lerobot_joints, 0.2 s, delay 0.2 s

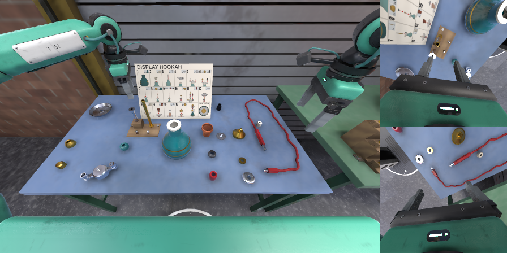R joints 122 73 -96 123 -68 105 -17, 419 -356 281, 0 0 -100, 94 -34 0, 110. L joints 111 46 -97 98 -74 95 -24, 590 244 249, 0 -1 -100, -97 -25 1, 55. Torso joints 475. Base. Head 0 48. Camera 133 0 544, 67 0 -75, 0 -100 0
{"right_j1.pos": 122.0, "right_j2.pos": 73.1, "right_j3.pos": -95.7, "right_j4.pos": 123.3, "right_j5.pos": -68.2, "right_j6.pos": 105.1, "right_j7.pos": -17.2, "right_grip.pos": 100, "left_j1.pos": 110.7, "left_j2.pos": 46.0, "left_j3.pos": -97.0, "left_j4.pos": 97.9, "left_j5.pos": -74.2, "left_j6.pos": 95.3, "left_j7.pos": -23.7, "left_grip.pos": 50, "t1.pos": 474.7, "forward.pos": 0.0, "left.pos": 0.0, "turn_left.pos": 0.0, "pan.pos": 0.0, "tilt.pos": 48.0}

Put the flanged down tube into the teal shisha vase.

{"right_j1.pos": 122.0, "right_j2.pos": 73.2, "right_j3.pos": -95.7, "right_j4.pos": 123.4, "right_j5.pos": -68.3, "right_j6.pos": 105.1, "right_j7.pos": -17.2, "right_grip.pos": 100, "left_j1.pos": 104.8, "left_j2.pos": 49.0, "left_j3.pos": -100.9, "left_j4.pos": 95.3, "left_j5.pos": -80.1, "left_j6.pos": 89.0, "left_j7.pos": -30.2, "left_grip.pos": 50, "t1.pos": 475.2, "forward.pos": 0.0, "left.pos": 0.3, "turn_left.pos": 0.0, "pan.pos": 0.0, "tilt.pos": 48.0}
